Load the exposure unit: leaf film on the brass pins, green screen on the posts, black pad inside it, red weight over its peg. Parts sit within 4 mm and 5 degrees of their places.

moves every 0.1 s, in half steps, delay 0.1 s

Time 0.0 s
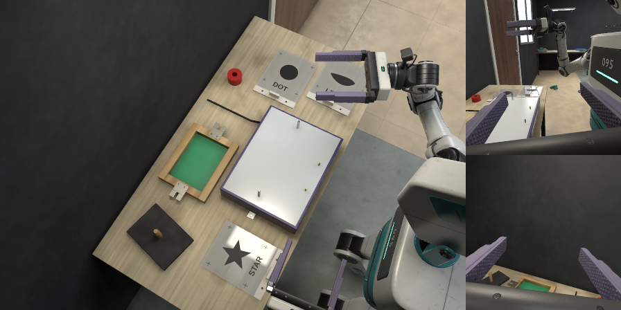C567 R549728399401507508509519598128e644790416 L547763294541507591591488460128e553815195

hold
B502500495
B507500482
B514500465
R500502504 B521499450
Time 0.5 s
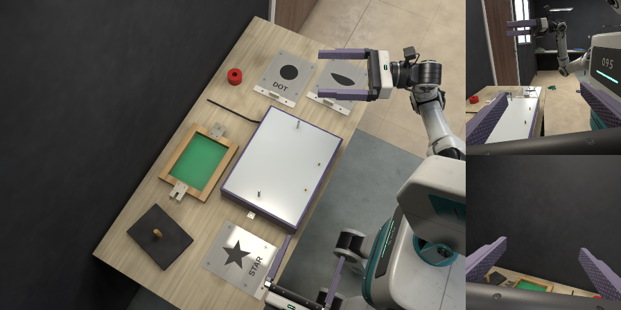C567 R552728403401507512513519597128e646790416 L545763297544507589589488457128e550815197

B525498440
R502502502 L500500504 B527498435
R502500500 B526499436
L500500500 B523499443
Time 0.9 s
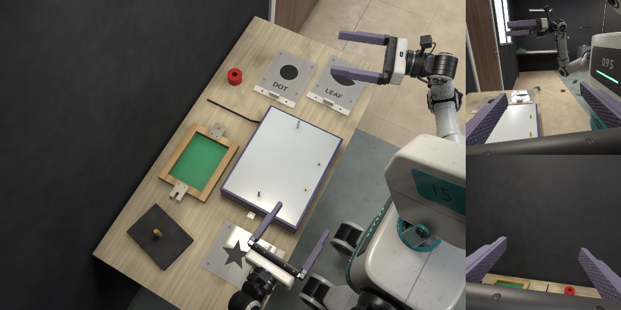C567 R566729420405507530530519593128e659791415 L539763318560507580580488441128e527814217

B518499455
B512499470
B505500486
R496498498 L500500496
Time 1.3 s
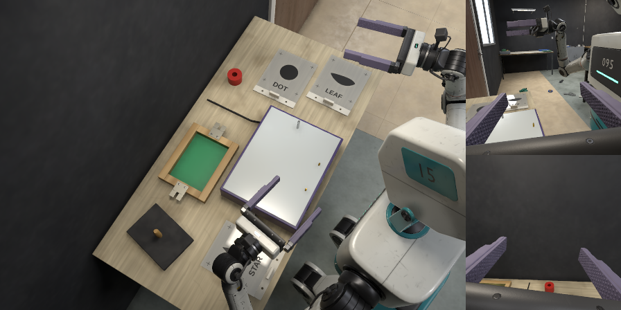C567 R576729430409507541541519589128e670791413 L538763332569507572572488432128e510814236

hold
hold
hold
hold
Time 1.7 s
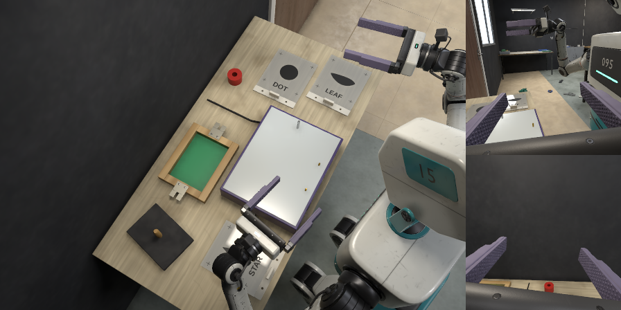C567 R576728429409507541542519589128e671790413 L538763331569507572572488432128e510815236

hold
R502516502500500500460 L489506507500500500460
R502536504500500498460 L476512518498500502460
R501568508497500490460 L456524534493496509460
R505596513496502479460 L437534546488494515500
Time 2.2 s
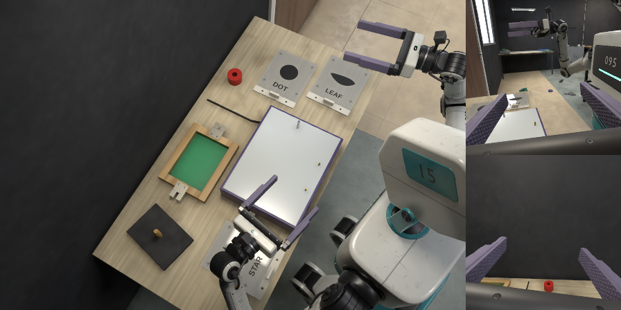C567 R576732430409507541542518589125e670794411 L535765333569508572572488432128e509814237

R507610515495502473460 L426540553484492518460
R507616515495502471460 L422544554482492522460
R507618513493502471460 L422544554481490524460
R509620513493502471463 L422544556480490522477
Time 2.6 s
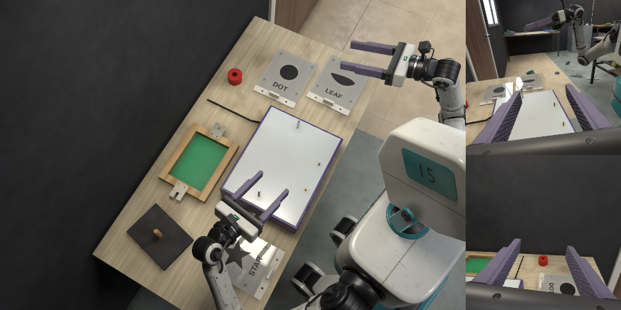C567 R577755433412525541545514588069e672805403 L520773344564525573576491436067e500807243

R509618513493502469500 L422544554480490522500
R509618513493502469500 L420544554480490522500
R509618513493502469500 L420544554480490522500e476466558
R511616513493502471500 L420542554480490522500
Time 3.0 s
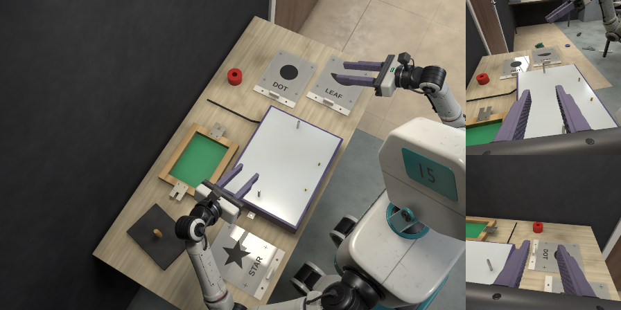C567 R579781436421545541549507587038e676810395 L503783356554545571581495442044e492798253

R511614513491502471500 L422542552478490520500
R511608511493502473500 L427540549480490518500
R509592511494502479500 L437534542484492514500
R505572509495502487500 L450524535491494511500
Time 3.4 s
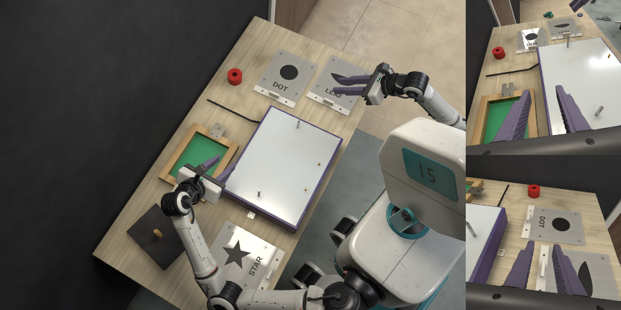C567 R581806438433563539551502586032e680811391 L486792367542563565585498448044e488789267

R504548504499502494500 L467516525
R502528502 L480510514
R502512500 L491504507
hold
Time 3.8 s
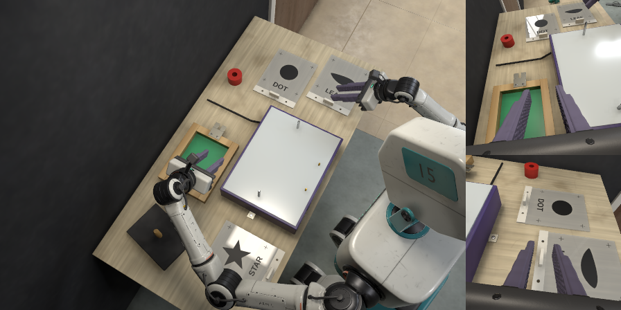C567 R582818440437568538552500585032e682813387 L478796372537568563586500450044e488786273

hold
L500500500498500500500
hold
hold
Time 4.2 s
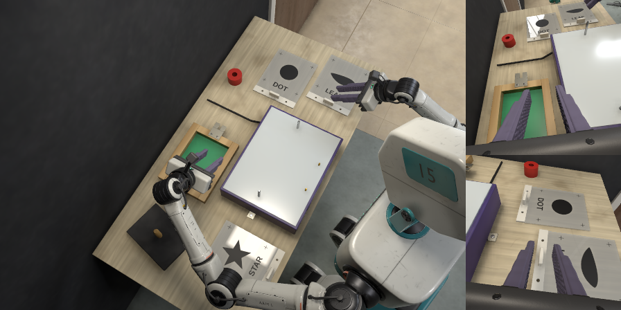C567 R582818440437568538552500585032e682813387 L478796373537568563586500450044e488786273

R498514502
R493532505
R489552507498500498500
R485562511
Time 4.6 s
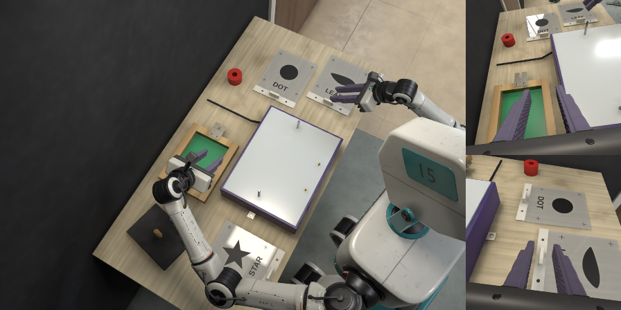C567 R581822440437568538552500585032e682814385 L478796373537568563586500450044e487785274

R485556511
R487544509
R489530505
R494518503
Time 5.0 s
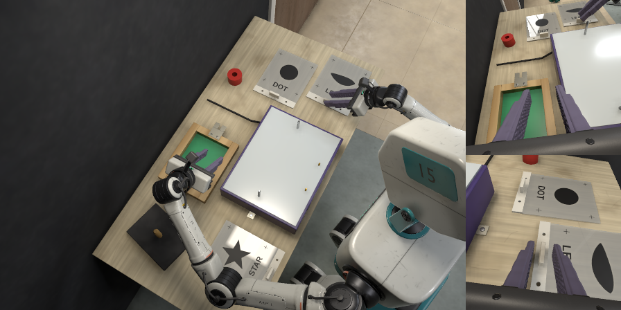C567 R578834442438569538552500585032e680817383 L478796373537568563586500450044e487785274

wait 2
R500500500
hold
R500500500500498500468
hold
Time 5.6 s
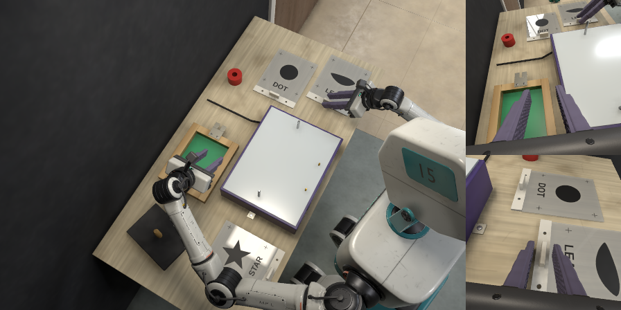C567 R577836443438569538552500585032e679818382 L478796373537568563586500450044e488785274

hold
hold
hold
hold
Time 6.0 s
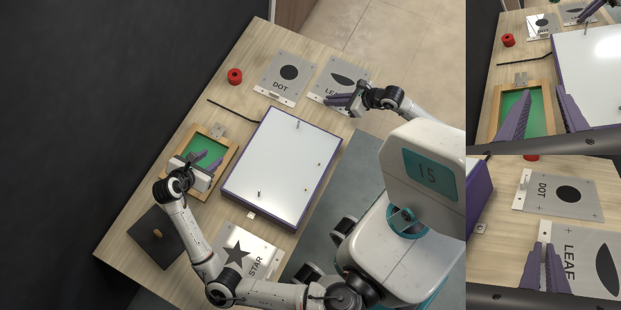C567 R577836443438569537551500586008e680817382 L478796373537568563586500450044e488785274

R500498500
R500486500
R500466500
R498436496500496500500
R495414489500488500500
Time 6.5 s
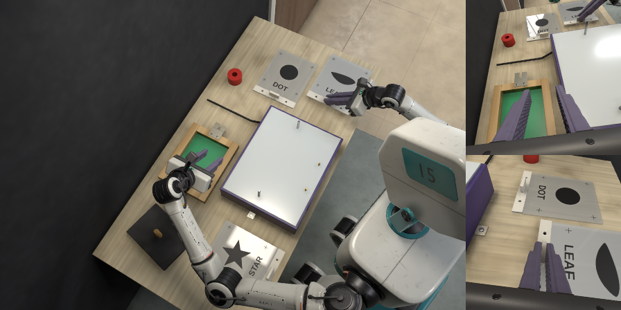C567 R578833443438569537552500586009e679817384 L478796373537568563586500450044e488785274

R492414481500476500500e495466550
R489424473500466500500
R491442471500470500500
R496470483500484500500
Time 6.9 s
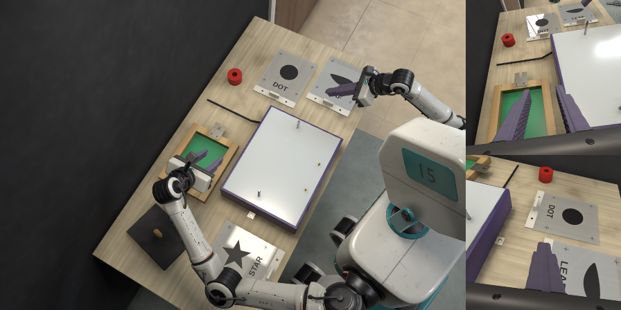C567 R576815439433569527537500593000e679809394 L478796373537568563586500450044e488785274

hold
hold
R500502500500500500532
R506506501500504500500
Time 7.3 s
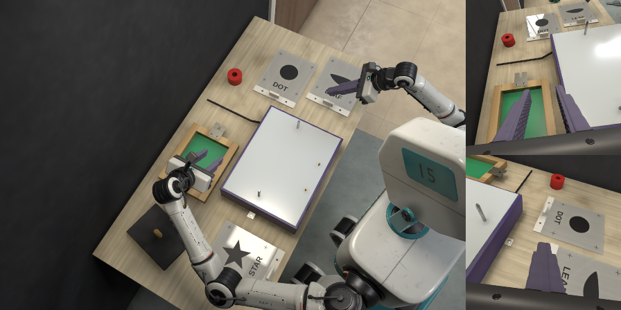C567 R575811437431569522530500595000e679807397 L478796373537568563586500450044e487785274

R512512503500510500500
R516518506500518500500
R519522508500524502500
R519522508500522502500
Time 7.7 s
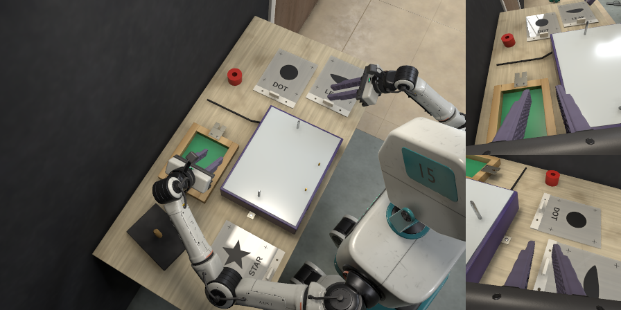C567 R578813437433569527537500593032e680809394 L478796373537568563586500450044e487785274

R517520506500518500500
R514516505502514500500
R510512503500508500500
R504506502500504500500
